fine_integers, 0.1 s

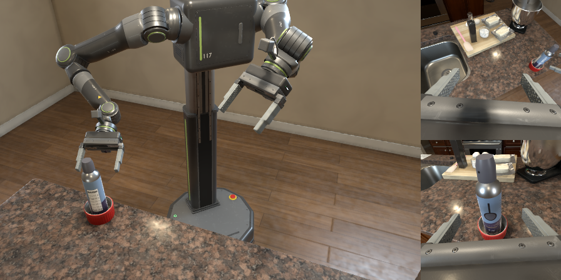R 356 -537 1063, 83 -39 -41, -43 -90 0, 110. L 662 -210 1332, 20 -74 -64, -97 -26 0, 110. Camera 1244 -541 1726, -75 33 -57, 40 92 0
35640,-53665,106260,23883,-5356,15530,10976,66213,-20992,133224,19478,-14925,9110,10976

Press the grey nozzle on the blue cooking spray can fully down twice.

33141,-52447,108514,23853,-5359,15561,10976,66247,-20967,133212,19491,-14918,9111,10976
